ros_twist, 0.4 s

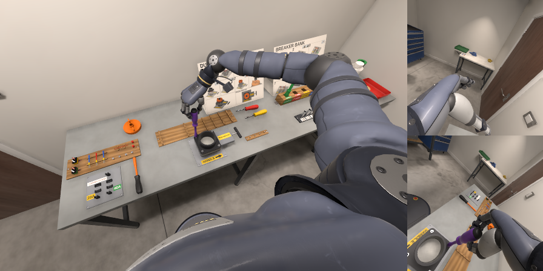R 528 -149 1118, 2 2 -100, -13 99 2, 20, tips 15 27 124, 24 65 126, 6 59 124, -10 43 56, -22 42 51. L 398 405 1463, 74 40 -54, 48 -88 0, 96, tips 15 12 123, 21 -106 124, 4 -106 125, -13 -107 122, -28 -104 102. Base. Head -22 57. Camera 114 -25 1615, 50 -21 -84, -38 -93 0

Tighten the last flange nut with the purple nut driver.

right_twist: {linear: {x: 0.001, y: -0.002, z: -0.002}, angular: {x: 0.00, y: 0.01, z: -0.58}}
right_gripper: {position: 0.005}
right_thumb: {thumb_x: 0.000, thumb_y: 0.000, thumb_z: 0.000}
right_index: {index_x: 0.000, index_y: 0.000, index_z: 0.000}
right_middle: {middle_x: 0.000, middle_y: 0.000, middle_z: 0.000}
right_ring: {ring_x: 0.000, ring_y: 0.000, ring_z: 0.000}
right_little: {little_x: 0.000, little_y: 0.000, little_z: 0.000}
left_twist: {linear: {x: 0.000, y: 0.000, z: 0.000}, angular: {x: 0.00, y: 0.00, z: 0.00}}
left_gripper: {position: 0.096}
left_thumb: {thumb_x: 0.000, thumb_y: 0.000, thumb_z: 0.000}
left_index: {index_x: 0.000, index_y: 0.000, index_z: 0.000}
left_middle: {middle_x: 0.000, middle_y: 0.000, middle_z: 0.000}
left_ring: {ring_x: 0.000, ring_y: 0.000, ring_z: 0.000}
left_little: {little_x: 0.000, little_y: 0.000, little_z: 0.000}
cmd_vel: {linear: {x: 0.000, y: 0.000}, angular: {z: 0.000}}
head: {pan: 0.00, tilt: 0.00}
